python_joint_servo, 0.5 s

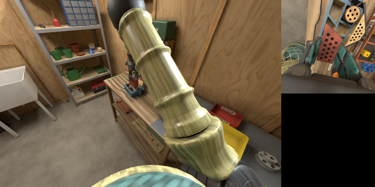R joints 130 -2 -25 81 24 -56 144, 848 -415 205, -2 0 -100, 10 -100 0, 45. Torso joints 683. Base. Head -31 39. Camera 124 -46 682, 66 -40 -63, -52 -85 0
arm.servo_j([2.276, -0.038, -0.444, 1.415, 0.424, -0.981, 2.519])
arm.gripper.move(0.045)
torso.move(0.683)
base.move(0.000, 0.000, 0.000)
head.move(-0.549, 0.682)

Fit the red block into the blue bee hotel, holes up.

arm.servo_j([2.192, -0.038, -0.437, 1.364, 0.456, -0.953, 2.617])
arm.gripper.move(0.040)
base.move(0.000, 0.000, 0.001)
